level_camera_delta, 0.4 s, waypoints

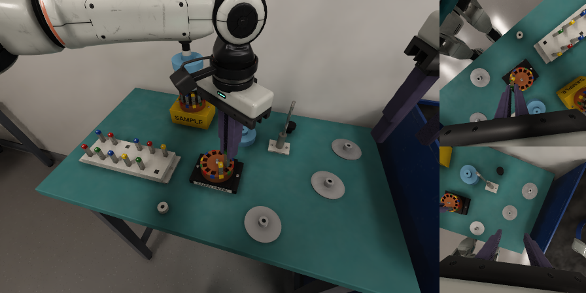R 295 234 233, 0 100 0, 100 0 -8, 60. L 20 337 288, 0 100 0, -70 0 72, 9. Base. Head 5 49. Camera 462, 0 75 66, 100 0 0

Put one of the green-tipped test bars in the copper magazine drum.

R500500500 L499524500500500500491 B500500500
